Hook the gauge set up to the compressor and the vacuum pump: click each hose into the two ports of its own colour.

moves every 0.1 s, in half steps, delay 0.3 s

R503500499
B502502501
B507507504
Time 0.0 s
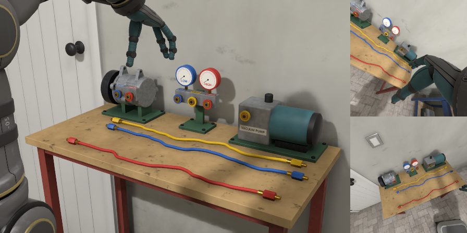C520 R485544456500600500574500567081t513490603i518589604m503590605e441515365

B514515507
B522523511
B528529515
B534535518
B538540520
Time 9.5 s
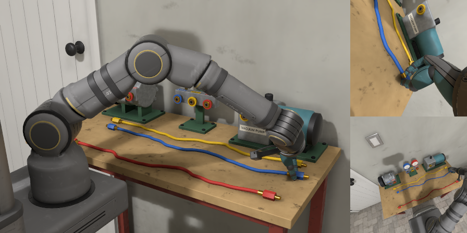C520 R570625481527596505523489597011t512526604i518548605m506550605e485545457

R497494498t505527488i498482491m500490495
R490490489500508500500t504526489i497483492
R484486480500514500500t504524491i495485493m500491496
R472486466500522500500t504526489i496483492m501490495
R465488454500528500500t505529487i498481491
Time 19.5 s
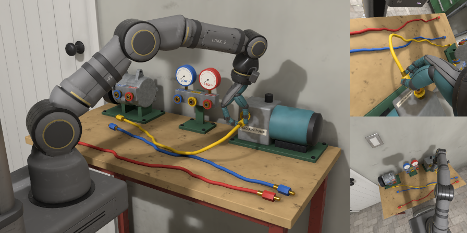C520 R541603518542591494412542523012t513528604i518553605m503552604e476539483

hold
hold
hold
R502498501
R503498502t501518493m501492497
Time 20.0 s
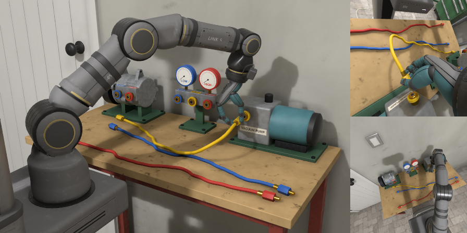C520 R539603519542591495411542516012t513528604i518553605m503552604e475539484

R507498504501502498500
R508498505
R509498508
R510498511500502500500
R509498513503504499500
R509500513504508498500
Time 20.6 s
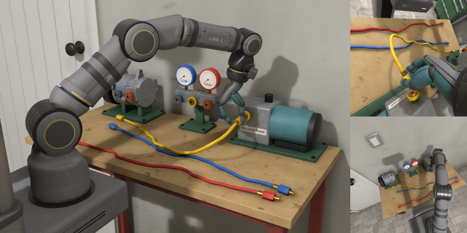C520 R541603520543590495411543517012t513528604i518553605m503552605e476540485

R504500512505512496500
R502500511505514496500
R502500511505514496500t501521492i498485494m500491496
R504500509505510496500t501523490i498483493m500490495
R503498507504506498500t502526488i498481491m501489494
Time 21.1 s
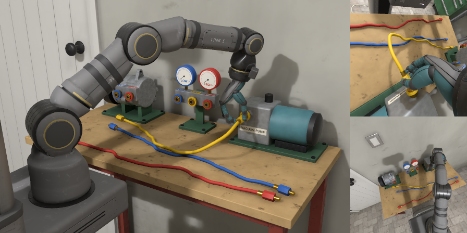C520 R542603522543590494413543523012t513528604i519553605m503552605e477541485

R502498504i499481492
hold
Rm500489495
hold
Rt503530485i497479490m500487494
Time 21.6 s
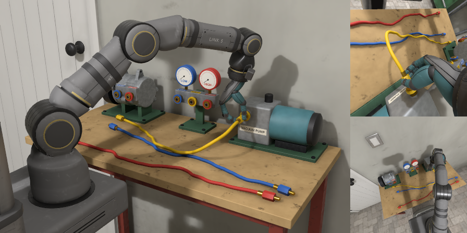C520 R542603523544589494415544529011t512528604i519552605m504552604e476540485

R506498506t505536479i497475487m501485492
R509498508t505537478i497474486
R514496511i499473486m500483492
R516494512
R518494516
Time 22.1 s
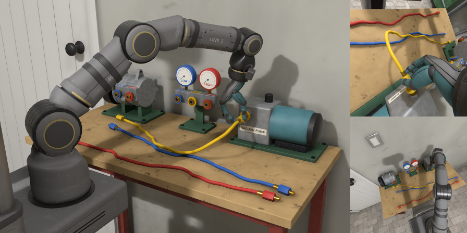C520 R542603523544590494415544529011t512529604i518552605m505552604e476541485

R520494517t507537477m501484493
R523494517
R524494515
hold
hold
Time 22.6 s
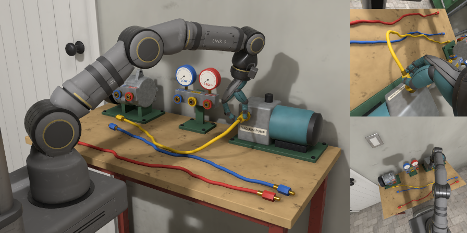C520 R544602524543590493414543528010t513532603i518555606m502555606e478544486

R511498512
R504500509
R498502506
R492504505
R492504505
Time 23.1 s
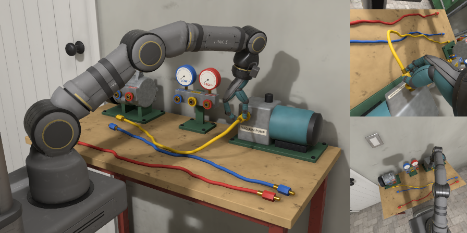C520 R544602524543590493414543528010t514535602i519558606m503557607e480546487

R492504505
hold
Rt506535476i499471486m502484492
hold
hold
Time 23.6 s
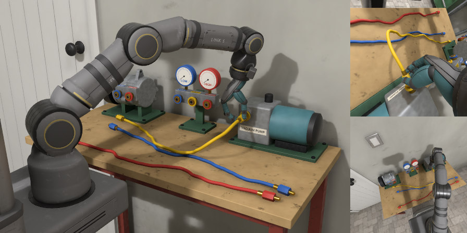C520 R543603524544589494415544529010t513532603i518555606m502554606e477542486

R500500500500500500500
hold
Rt507537475
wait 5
Rt505528485i499480492m500489496
Rt501509497i500494498m500497499
Rt500499500i500501500m500501500
Rt500499500
Rt500499500i499502500m500502500
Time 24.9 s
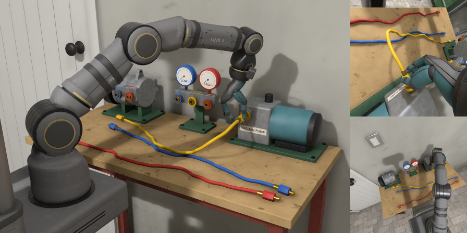C520 R543603524545589494415544529010t513532603i518555606m504554606e477542486

Rt500499500i500502500m500502500
Rt500493500i500506500m500506500
Rt500489500i500506499m500505499
Ri500503500m500503499
Rt500494501i500500499
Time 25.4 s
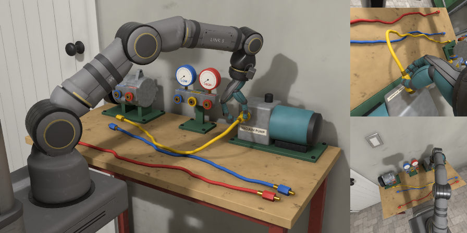C520 R543603524545589494415544529017t513528604i518558606m504557607e477542486

R500498500t500498501i500499500
R500496500i500499500
R497492501
R492480497500502500500
R486470496502506501500
R475464503503516499500
